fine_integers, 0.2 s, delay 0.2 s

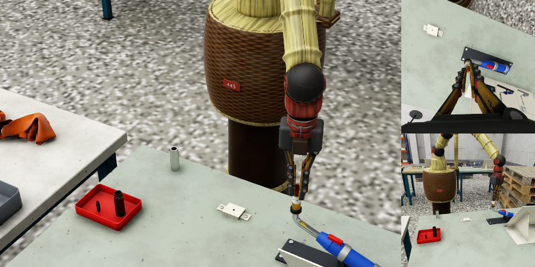R 608 434 221, 0 0 -100, -40 91 0, 8. Base. Camera 1686 933 1209, -67 -47 -58, -56 83 -3
60778,43387,22078,-6478,30708,24,794,0,0,0

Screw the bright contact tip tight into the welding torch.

60638,42678,22060,9246,29999,-21,10,3,5,2
